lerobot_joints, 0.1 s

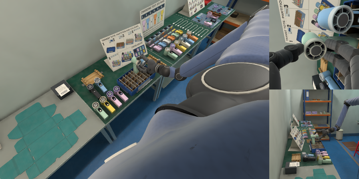R joints 59 81 -121 110 46 -17 -105, 666 -568 980, 94 10 -32, -33 3 -95, 41, tips 0 -32 176, 15 32 178, -15 32 178. Torso joints 917. Base. Camera 108 -56 1720, 43 -35 -83, -64 -77 0
{"j1.pos": 58.7, "j2.pos": 81.5, "j3.pos": -121.3, "j4.pos": 110.0, "j5.pos": 46.2, "j6.pos": -16.7, "j7.pos": -104.6, "grip.pos": 27, "thumb_x.pos": 0.0, "thumb_y.pos": -31.8, "thumb_z.pos": 175.9, "index_x.pos": 15.2, "index_y.pos": 31.9, "index_z.pos": 177.7, "middle_x.pos": -15.2, "middle_y.pos": 32.5, "middle_z.pos": 177.8, "t1.pos": 917.2, "forward.pos": 0.0, "left.pos": 0.0, "turn_left.pos": 0.0}

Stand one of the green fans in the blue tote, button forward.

{"j1.pos": 54.2, "j2.pos": 77.4, "j3.pos": -122.4, "j4.pos": 107.4, "j5.pos": 56.4, "j6.pos": -16.8, "j7.pos": -110.5, "grip.pos": 18, "thumb_x.pos": 0.0, "thumb_y.pos": -10.2, "thumb_z.pos": 168.9, "index_x.pos": 15.2, "index_y.pos": 13.9, "index_z.pos": 172.7, "middle_x.pos": -15.2, "middle_y.pos": 13.4, "middle_z.pos": 172.7, "t1.pos": 917.2, "forward.pos": 0.0, "left.pos": 0.0, "turn_left.pos": 0.0}
